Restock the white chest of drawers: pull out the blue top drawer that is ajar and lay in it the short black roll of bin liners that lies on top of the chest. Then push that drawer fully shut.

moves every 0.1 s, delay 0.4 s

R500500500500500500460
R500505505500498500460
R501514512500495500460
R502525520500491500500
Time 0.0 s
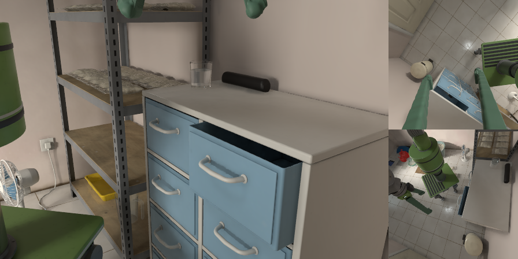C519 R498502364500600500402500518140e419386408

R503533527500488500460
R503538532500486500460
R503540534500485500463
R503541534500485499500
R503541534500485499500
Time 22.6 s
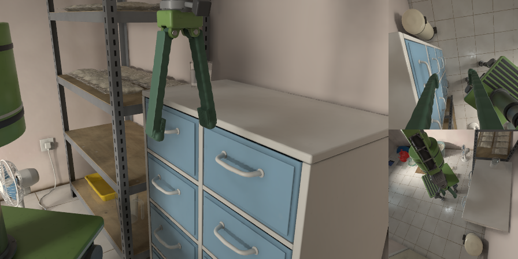C519 R493554408501600500418501443105e435397424

hold
hold
hold
hold
hold
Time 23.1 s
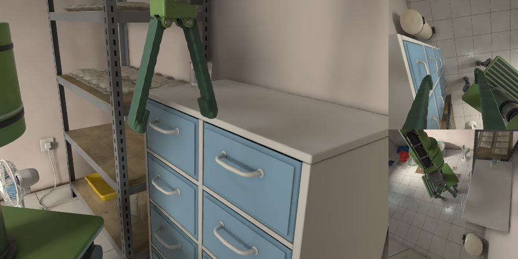C519 R490551407500600500418500443140e432393422

hold
hold
hold
hold
hold
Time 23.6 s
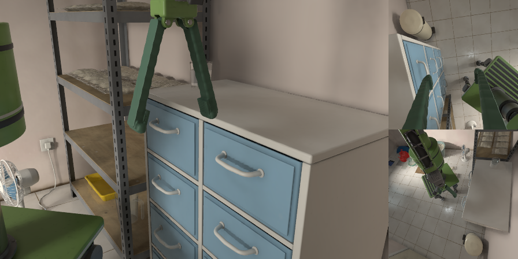C519 R490551407500600500418500443140e432393423

hold
hold
hold
hold
hold
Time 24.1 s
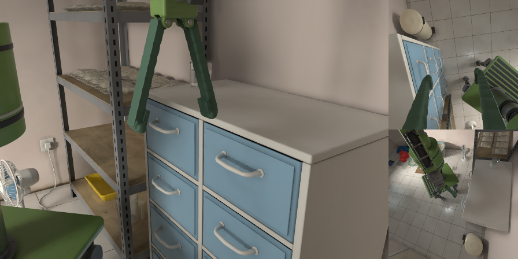C519 R490551407500600500418500443140e432393423

done
